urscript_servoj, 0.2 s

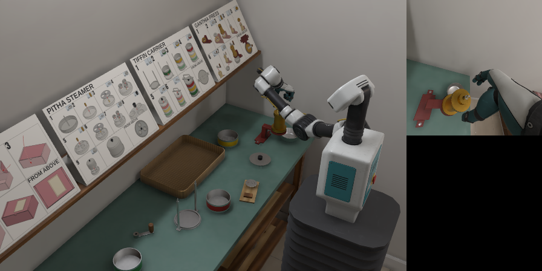R joints 53 30 62 -23 -115 80, 475 -579 259, 0 -3 -100, -41 -91 3, 81, tips 14 -1 125, 24 95 126, 6 94 125, -10 40 63, -21 39 57. Torso joints 369. Base. Camera -231 1376 1457, 42 -71 -57, -86 -51 0
servoj([0.9308, 0.5195, 1.0837, -0.4036, -2.0155, 1.3954])
rq_move(40)
set_thumb([0.014, -0.001, 0.125])
set_index([0.024, 0.095, 0.126])
set_middle([0.006, 0.094, 0.125])
set_ring([-0.010, 0.040, 0.063])
set_little([-0.021, 0.039, 0.057])
set_torso([0.369])
set_base([0.000, 0.000, 0.0000])

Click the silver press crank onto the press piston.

servoj([0.9344, 0.5213, 1.0876, -0.4037, -2.0151, 1.3825])
rq_move(41)
set_thumb([0.015, 0.000, 0.125])
set_middle([0.006, 0.095, 0.125])
set_ring([-0.010, 0.040, 0.065])
set_little([-0.021, 0.039, 0.059])
set_base([0.000, 0.000, 0.0002])
